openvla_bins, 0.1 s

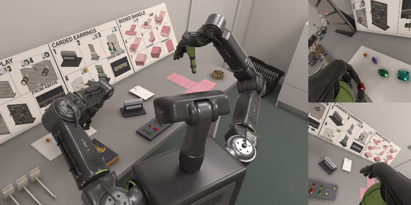R 120 -153 1270, -8 80 59, -53 -53 66, 96, tips 15 -12 123, 21 106 124, 4 106 125, -13 107 122, -28 104 102. L -305 123 1312, -7 80 60, 88 -23 42, 6, tips 18 -31 107, 18 -60 109, 7 -45 63, -10 -42 56, -22 -42 51. Base. Camera 1790, 8 -80 -59

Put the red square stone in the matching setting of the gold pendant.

128 128 128 128 128 128 255 128 128 128 128 128 128 128 128 128 128 128 128 128 128 128 132 131 120 126 150 144 0 128 128 128 128 128 128 128 128 128 128 128 128 128 128 128 128 128 128
